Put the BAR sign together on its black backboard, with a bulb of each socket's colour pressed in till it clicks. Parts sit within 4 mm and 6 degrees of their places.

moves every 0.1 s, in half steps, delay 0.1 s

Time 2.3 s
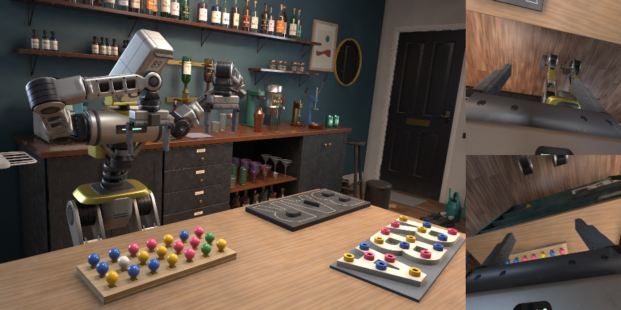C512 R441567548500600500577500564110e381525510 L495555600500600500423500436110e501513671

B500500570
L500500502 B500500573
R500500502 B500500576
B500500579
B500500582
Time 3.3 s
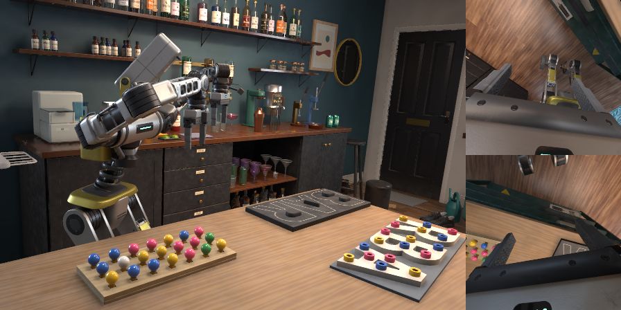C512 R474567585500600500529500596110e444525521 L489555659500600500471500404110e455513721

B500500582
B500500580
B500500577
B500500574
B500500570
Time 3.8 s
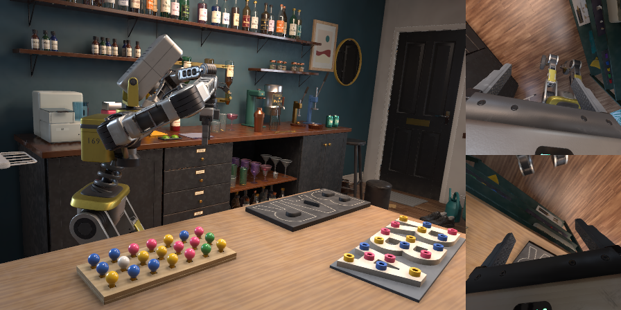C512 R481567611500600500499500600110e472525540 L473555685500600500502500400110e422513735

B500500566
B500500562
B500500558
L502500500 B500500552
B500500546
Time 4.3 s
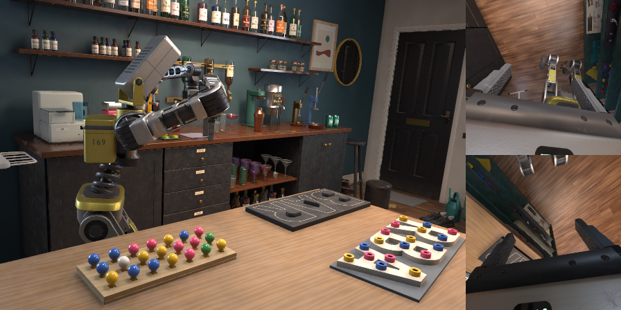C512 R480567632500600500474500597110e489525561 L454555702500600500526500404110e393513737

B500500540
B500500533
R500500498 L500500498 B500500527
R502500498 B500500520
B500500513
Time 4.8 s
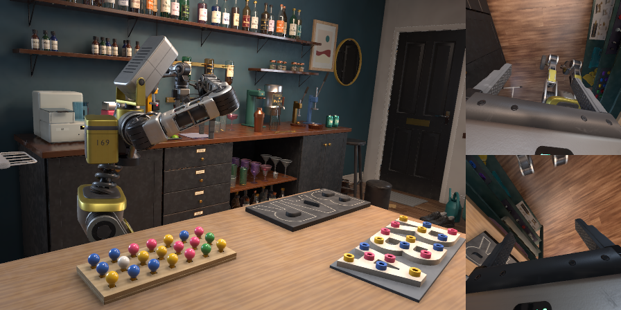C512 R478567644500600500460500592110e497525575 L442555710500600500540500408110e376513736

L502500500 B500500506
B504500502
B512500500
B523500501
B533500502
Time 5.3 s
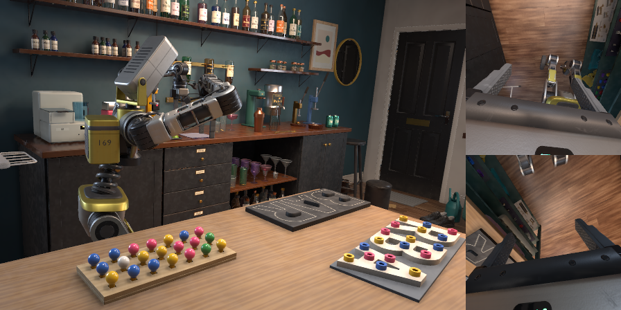C512 R479567646500600500458500591110e500525578 L442555711500600500542500409110e375513736

B543500502
B551500502
B558500503
B562500503
B565500503
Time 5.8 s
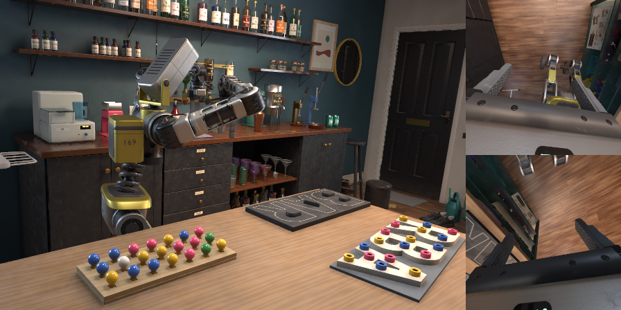C512 R501567657500600500457500590110e522525589 L463555722500600500543500410110e396513746

B566500503
B566501503
B563501503
B559500503
B553500502
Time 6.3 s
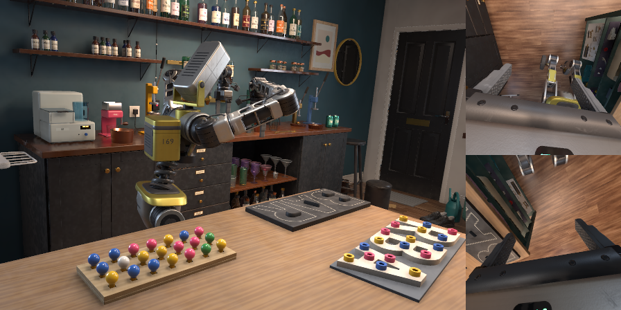C512 R533567674500600500456500590110e555525606 L495555738500600500544500410110e427513761

B546500502
B537500502
B526500501
B516500501
hold
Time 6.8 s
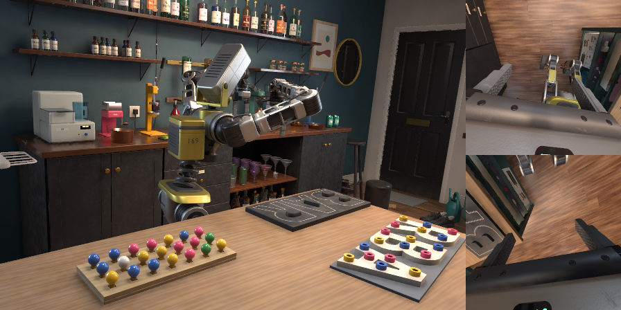C512 R554567685500600500456500590110e576525617 L515555749500600500545500410110e447513771

hold
hold
hold
hold
hold
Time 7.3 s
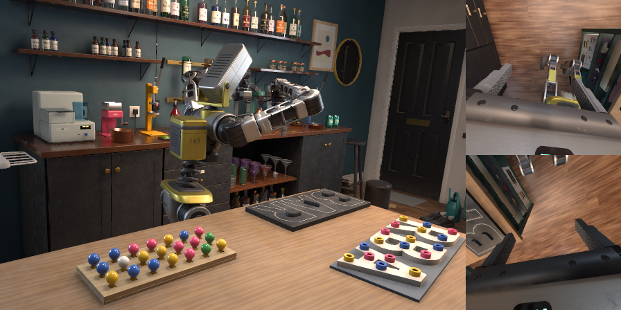C512 R555567685500600500456500590110e577525618 L516555749500600500545500411110e448513772

R504498500502502500500
R514498501504508502500
R530496501508518502500
R546494500510526502500
R562492496514534503500
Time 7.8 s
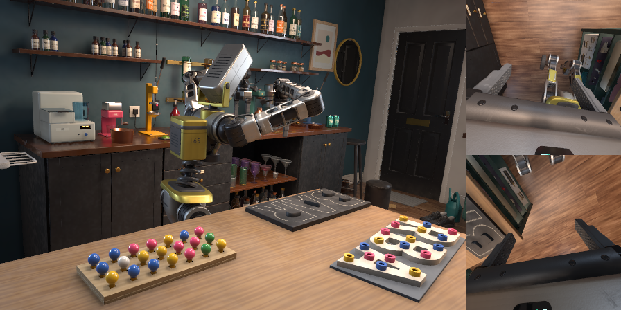C512 R558566686499600503462497592110e578526616 L516555750500600500545500411110e448513772

R578494491518542505500e510528452
R595494482520550505500e510534444
R611496470520558505500e504534434
R624500453522566505500e499538426
R636506433522574505500
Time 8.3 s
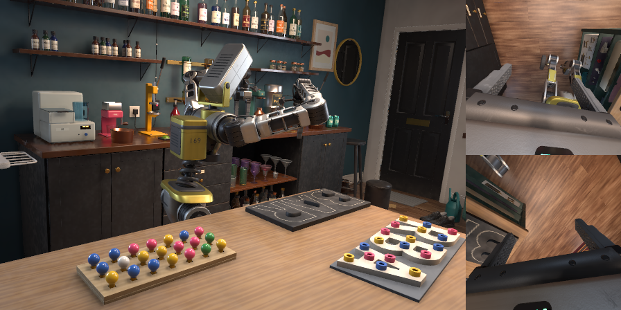C512 R585565680501597522510478597110e579535598 L516555750500600500545500411110e448513772

R645512408522580505500
R648520382520582505500
R645528354518586505500
R636536327516590503500
R619542299512594504500
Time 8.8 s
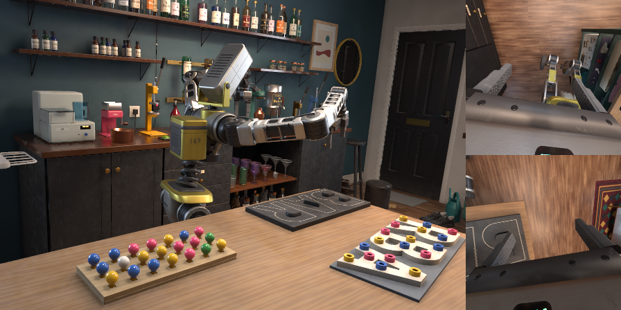C512 R620569654516593534569465563110e575544578 L516555750500600500545500411110e448513772

R598548276510594504500
R575554257512598504500
R552560242516610503500
R530562247524620503500
R511558271530618501500
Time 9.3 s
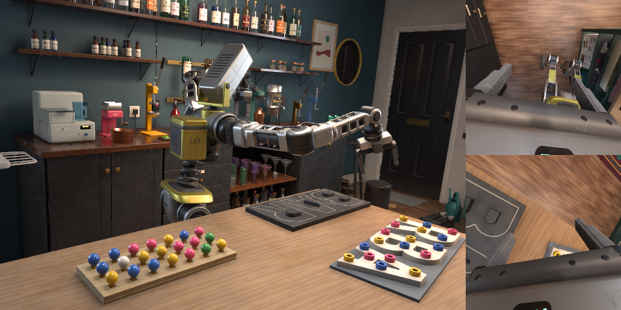C512 R644583592539590519591466476110e558553557 L516555749500600500545500411110e448513772

R499548302532608497500
R487540326530598495500
R478534343528588491500
R471528357524578489500
R467520373520568489500
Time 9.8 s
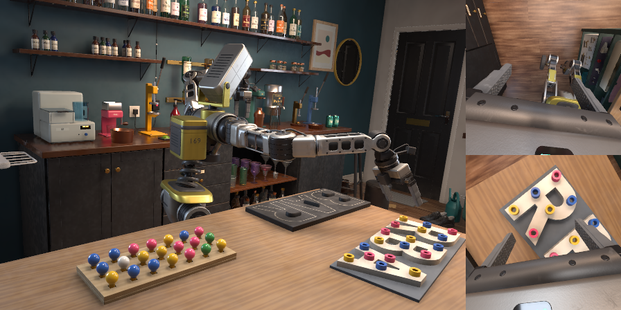C512 R643596538551586500527484405110e544556547 L516555749500600500545500411110e448513772

R466516391516558491500
R467512409512548492500
R471508429508538492500
R478504449506526494500
R489502470504514496500
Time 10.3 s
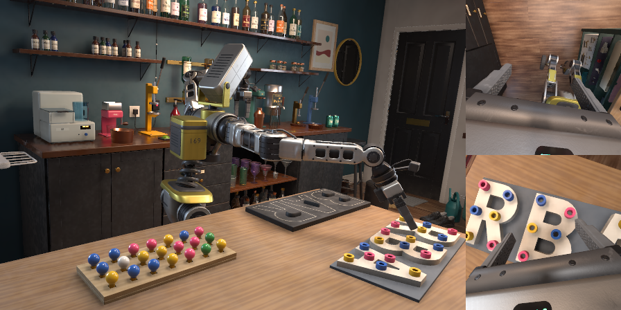C512 R634600510554583484475498403110e536556544 L516555749500600500545500411110e448513772

R496500490500506498500
hold
R500500502
hold
R502502500500500500460
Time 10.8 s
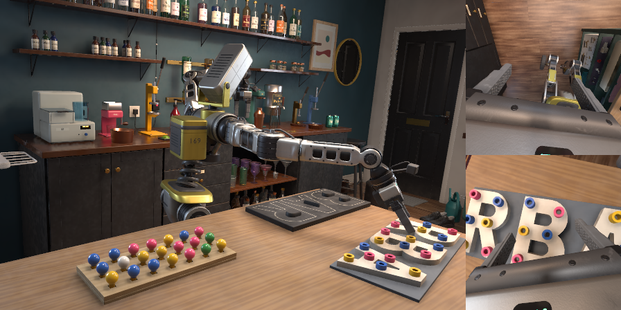C512 R632600506555582482468500405110e535556543 L516555749500600500545500411110e448513772

R502504500500500500460
R500506500500500500460
R500510500500500500462
R500512500
R500516500
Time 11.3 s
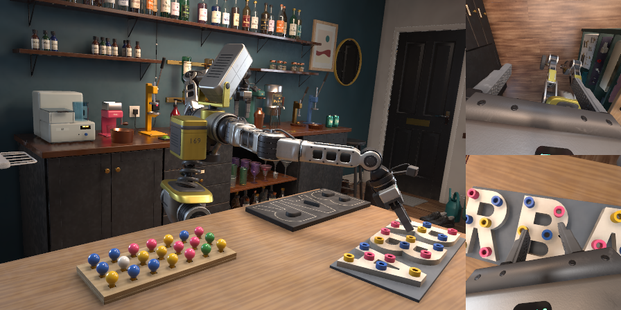C512 R632602506555582481468500405042e535556543 L516555749500600500545500411110e448513772

R498520500e502506498
R500524500e502508498
R500528500
R500528502500500502500
R500528500
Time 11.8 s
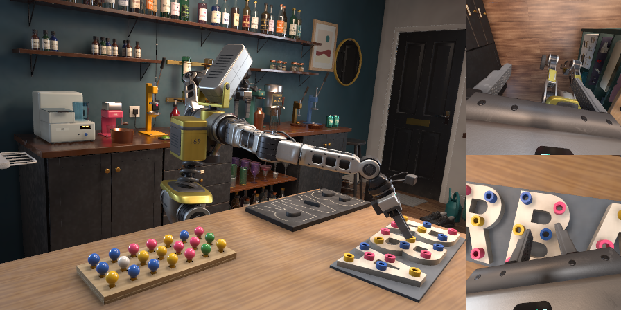C512 R632608506555582481468500405042e535557543 L516555749500600500545500411110e448513772

R500526500
R498524498
R498520500
R500518500
hold
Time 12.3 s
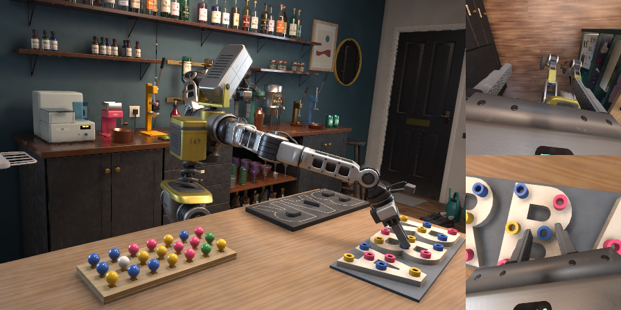C512 R632614506554582481468500405042e537557544 L516555749500600500545500411110e448513772

hold
R498500500
R498500500502500500470
R500500500
hold
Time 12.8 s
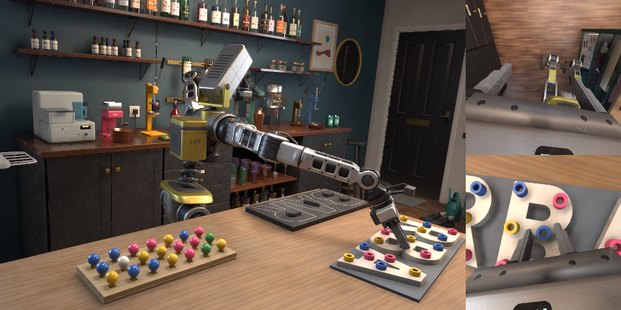C512 R632615506554582482468500405025e537557544 L516555749500600500545500411110e448513772

hold
R502496502
R502484502
R500464502
R498444504
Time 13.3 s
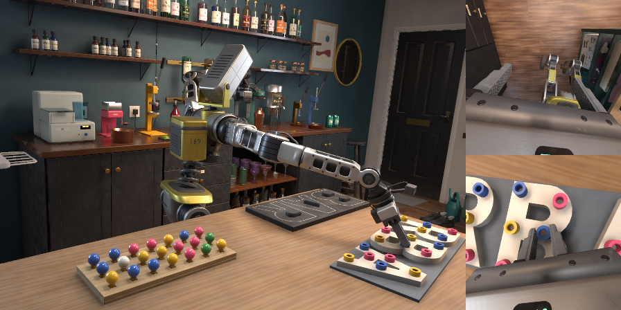C512 R632613506554583482468500405024e537557544 L516555749500600500545500411110e448513772

R493438524
R486450563500502498500e459498488 Le500500502
R481466591e453502484
R480482605500504500500
R478496609
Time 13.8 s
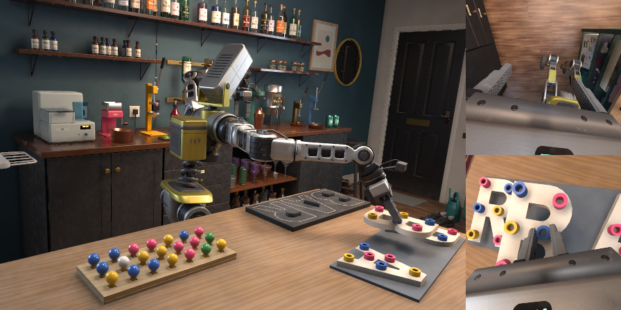C512 R629601521554582481467500406024e529556541 L516555749500600500545500411110e448513772

R478500609500504500500
R478500609502504500500
R478500609502504500500
R478500609e512506502
R478500609502504500500
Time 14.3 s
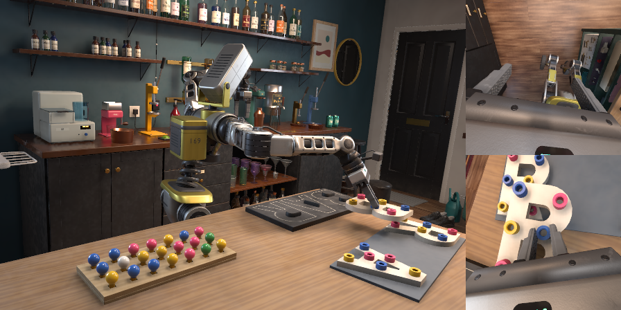C512 R623600550553582478463500407024e525554540 L516555749500600500545500411110e448513772

R478500609502504500500
R478500609
R478498609500504500500
R478500609
R478500609500504500500
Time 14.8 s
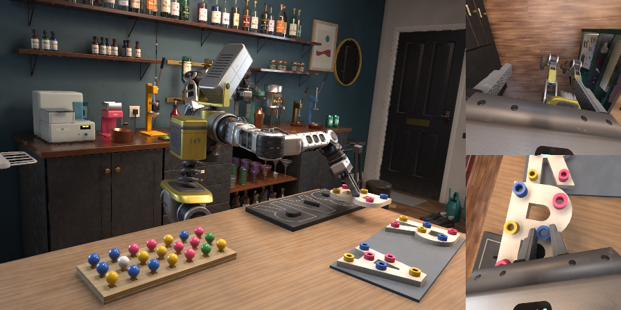C512 R616600583552582476459500409024e538556544 L516555749500600500545500411110e448513772

R478500607
R478498607502504500500
R478500607502506500500
R480508597e578508559
R485518579e560506552
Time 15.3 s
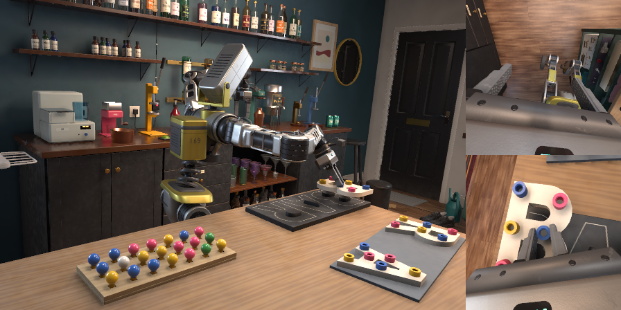C512 R611601612551582475456500410024e559558557 L516555750500600500545500411110e448513772

R490524552e537506535
R495526522
R498522504
hold
R500502500
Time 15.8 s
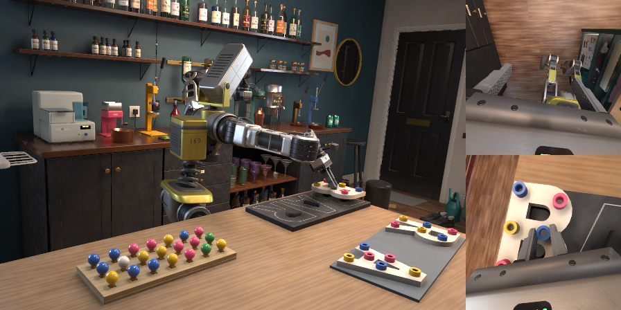C512 R609607618551582475456500410024e564560562 L516555749500600500545500411110e448513772

hold
hold
R500504500
R502512502
R502516502
R500516500
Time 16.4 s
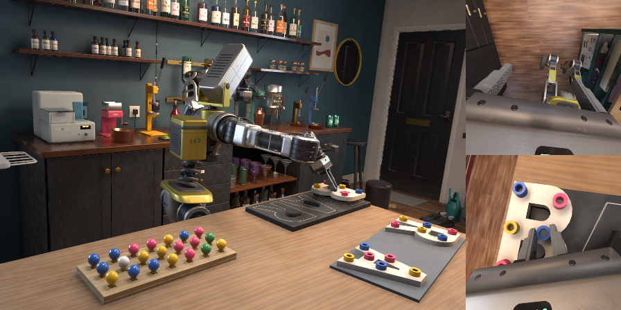C512 R610609619551582475456500410024e564560562 L516555749500600500545500411110e448513772

R500514498
R498514500
R500514500
R500512500
R500506500
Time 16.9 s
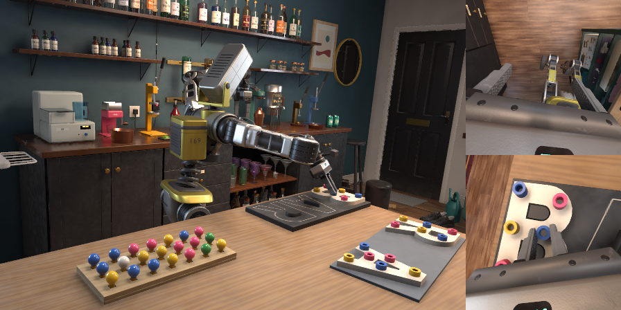C512 R610613618551582475456500410024e564561562 L516555749500600500545500411110e448513772

hold
hold
R500500500
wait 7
R500500500500500500518
hold
hold
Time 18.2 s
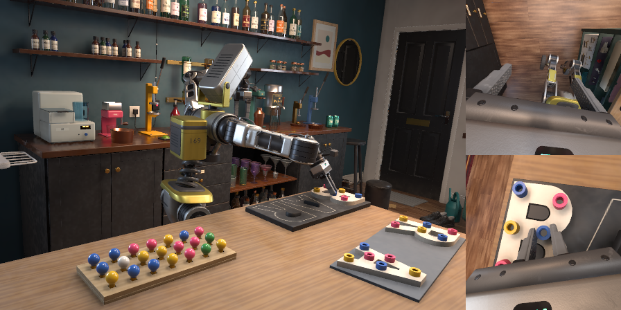C512 R610613618551582475456500410039e564561562 L516555749500600500545500411110e448513772

hold
R500496500
R498486500
R502472496
R515460481
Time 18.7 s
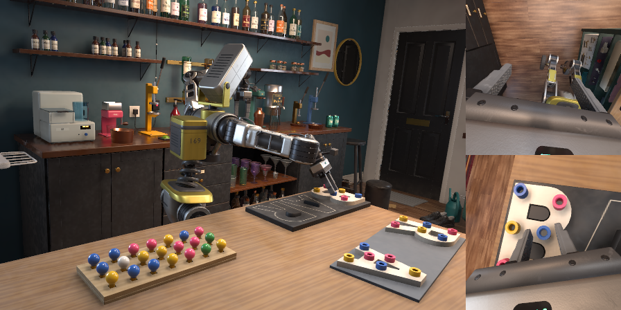C512 R609611618551582475456500410042e564561562 L516555749500600500545500411110e448513772

R531456465500500502500
R550468444500498502500
R563484430500496500500
R567494423500494500500
R567498423500494500500
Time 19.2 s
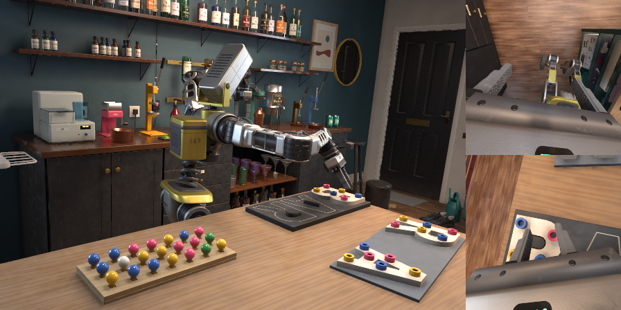C512 R621603605551583476458500409042e558558556 L516555749500600500545500411110e448513772

R567500423500496498500
R567500423500496498500
R567500423500496498500
R567500423500494500500
R567500423
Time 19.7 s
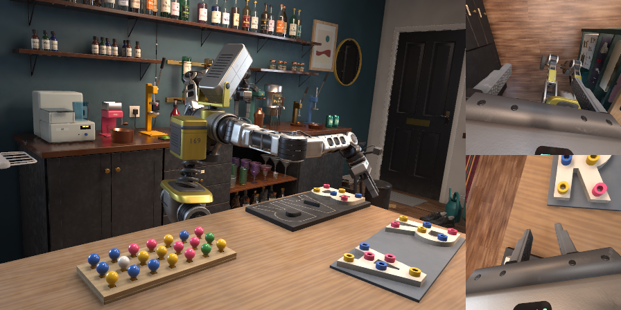C512 R640603584552582478462500408042e553558553 L516555749500600500545500411110e448513772

R569500425500496498500
R569500425500494498500
R567500425
R565502427498494498500e535498529 Le498500500
R563504432498494498500
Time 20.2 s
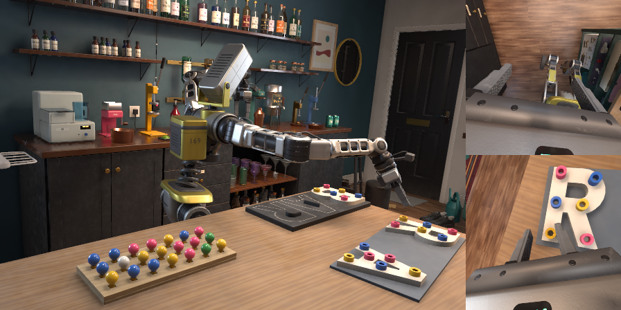C512 R658603563553583481466500406042e558559556 L516555749500600500545500411110e448513772

R554504442500496498500
R540512456500498500500
R525516475
R514516491
R504510498
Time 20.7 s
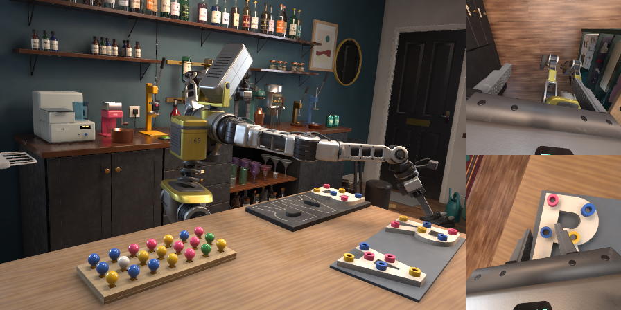C512 R669605550554582482468500405042e567559566 L516555749500600500545500411110e448513772

hold
hold
R500502500
R502512500
R502524500
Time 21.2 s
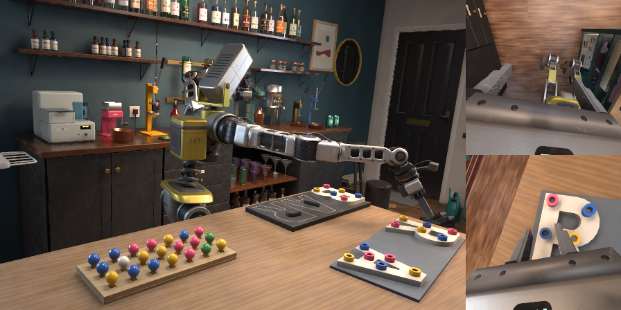C512 R669607550554582482468500405042e568560566 L516555749500600500545500411110e448513772

R500534500
R500536500
R500528500
R500520500
hold
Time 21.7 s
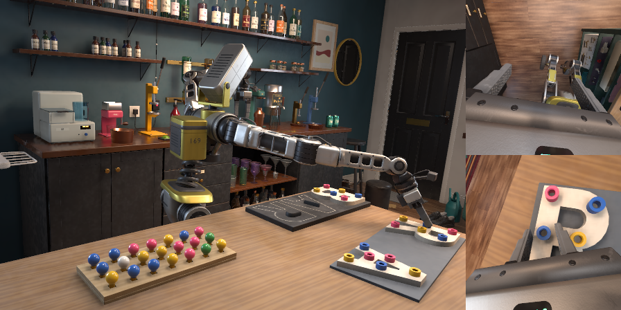C512 R670615550554582482468500405042e568563567 L516555749500600500545500411110e448513772

hold
hold
R500500500500500500470
hold
hold
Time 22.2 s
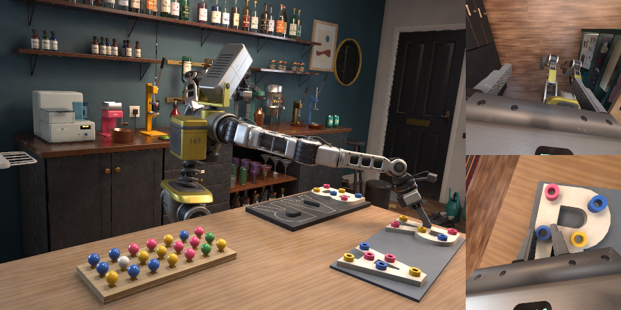C512 R670615550554582482468500405023e568563567 L516555749500600500545500411110e448513772

hold
R500494500
R500486500
R500468500
R500448500
R498428502
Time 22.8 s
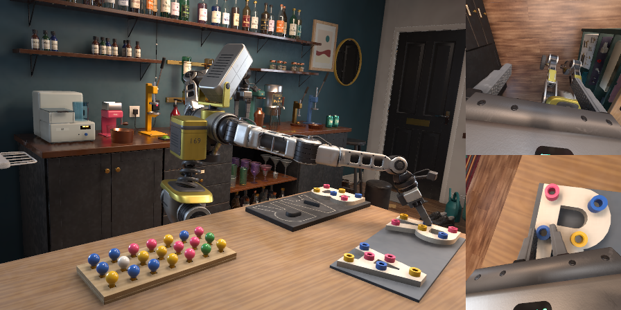C512 R670612550554582482468500405024e568562567 L516555749500600500545500411110e448513772

R494416502
R492416502
R492426504
R492444506
R494462504
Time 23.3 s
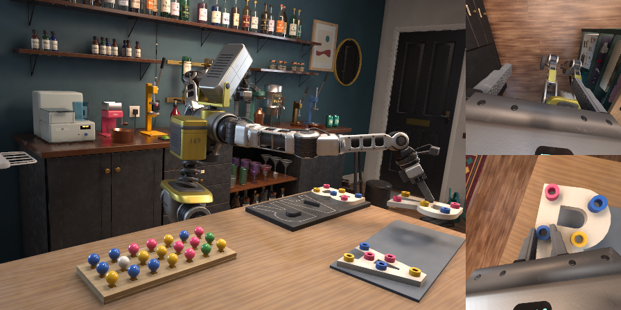C512 R668592551554582482468500405024e567556565 L516555749500600500545500411110e448513772

R496478502
R500490500
hold
hold
hold
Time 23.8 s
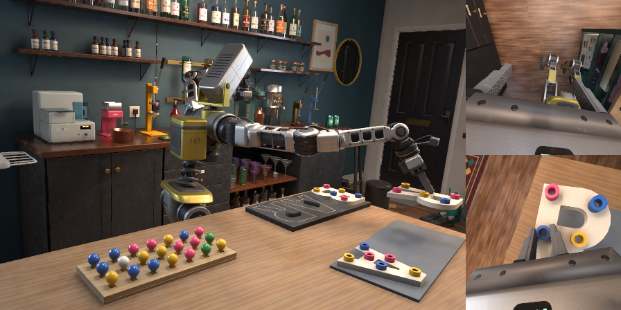C512 R667587551554582482468500405024e567554565 L516555749500600500545500411110e448513772

R498500500498500500500 B500500497
B500500490
B500500478
B500500466
R498498496 B500500456
L502500498 B500500447
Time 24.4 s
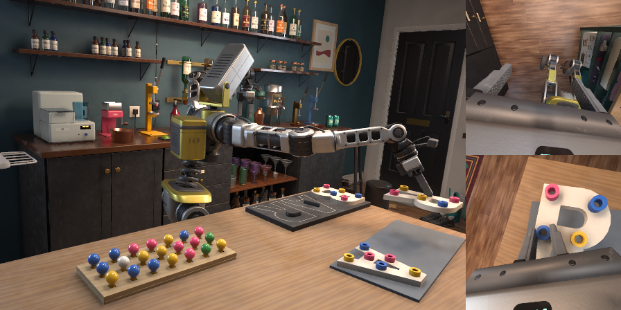C512 R660587540553582478462500407024e561554559 L521555747500600500539500408110e455513773

R498498498 B500500438
B500500432
B500500427
B500500424
R498498498 B500500422
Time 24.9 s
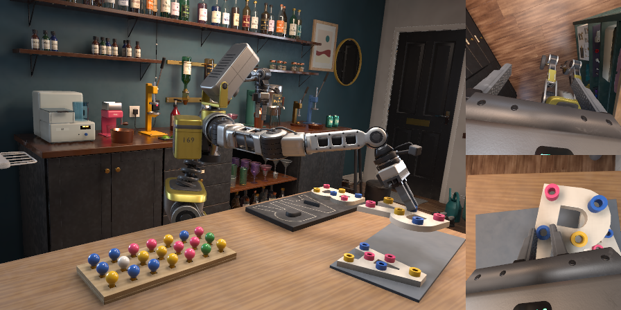C512 R627587498546582466441500419024e535554541 L541555733500600500516500401110e484513774

B500500422
B500500424
B500500428
B500500434
R502498502 B500500441
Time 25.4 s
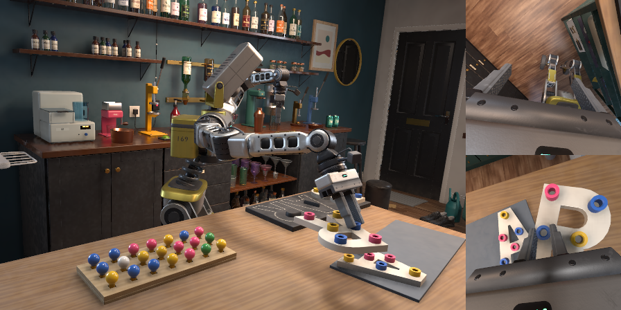C512 R574587461535582455421500439024e499554529 L560555710500600500487500401110e517513767

B500500450
R502498502 L500500502 B500500459
B500500470
R502498502 B500500481
L500500502
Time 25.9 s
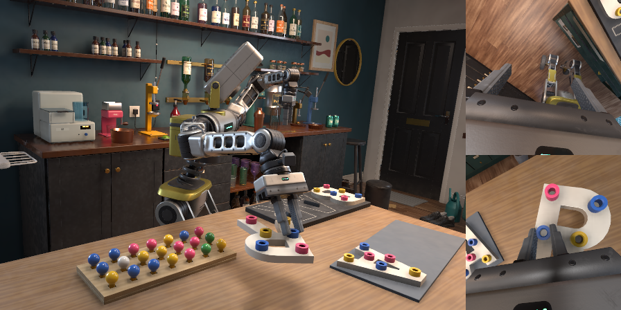C512 R537587446526582449411500455024e474554527 L568555694500600500469500405110e536513757

R504500502
hold
hold
R498498500
hold
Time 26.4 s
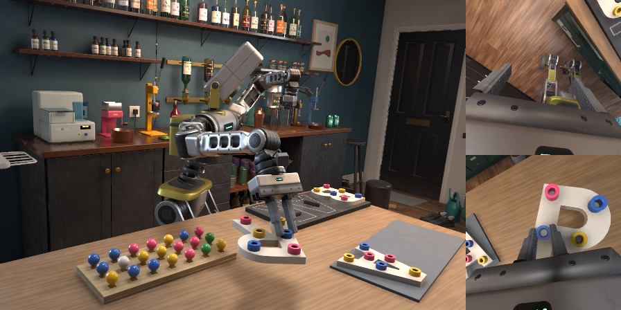C512 R536587446525582449411500455024e475554527 L568555693500600500469500405110e536513757

hold
hold
R503500518500498500500
R507502538500494500500
R512506560500492502500
R515508577500490502500
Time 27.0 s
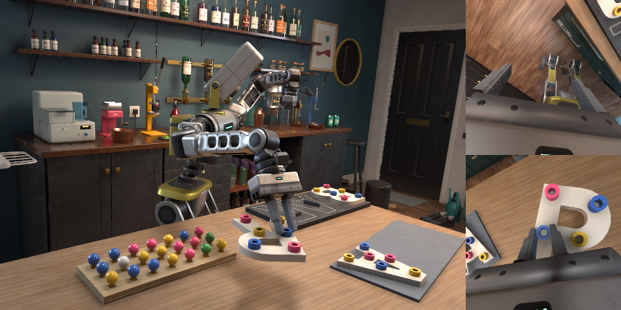C512 R537587450527582449411500454024e471555526 L568555693500600500469500405110e536513757

R519510591500486500500
R520510601500486500500
R522510605500486500500
R522510605500484502500
R522512605502484502500
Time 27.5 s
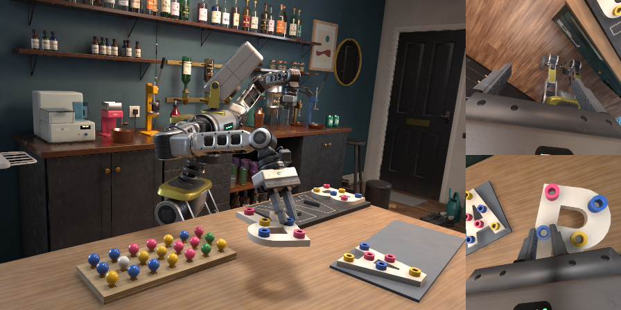C512 R542590474532582452417499444024e458556527 L568555693500600500469500405110e536513757

R522510605502484500500
R522510605500484500500
R522510605500486502500
R522510607500486500500
R522512605500484500500
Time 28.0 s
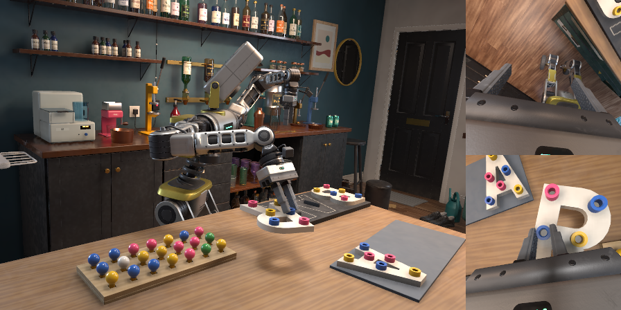C512 R549593506538582458427499432024e456557527 L568555693500600500469500405110e536513757

R522512605500484500500
R522510605500486502500
R522510605500486502500e542498496 Le500500500
R522510605500484500500e548496496
R520510603500484500500
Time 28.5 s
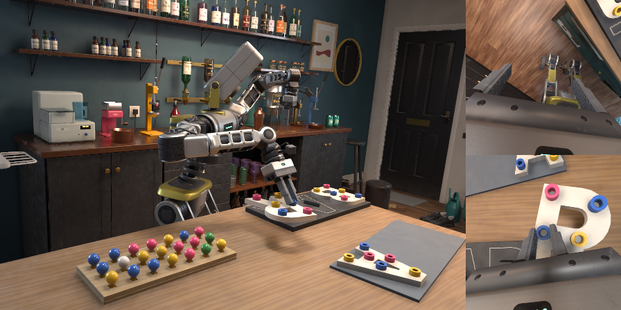C512 R554596532543582463436499423024e463557527 L568555693500600500469500405110e536513757

R520512605500486502500
R522510605500486502500
R522510605500484500500
R520512603500482500500e577506513
R520516597500482500500e577506519
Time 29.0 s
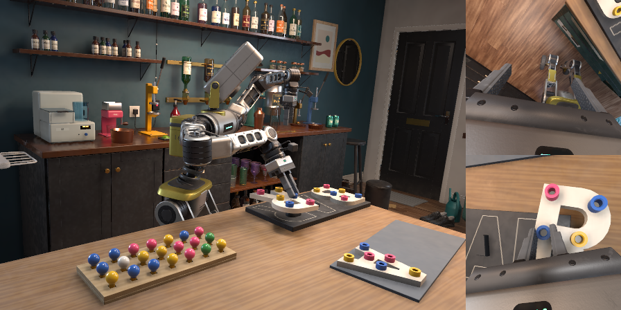C512 R560599561548582469447499415024e482559528 L568555693500600500469500405110e536513757

R515524579500488500500e567506519
R510530556e555514522
R505528530
R500524510
R498516500
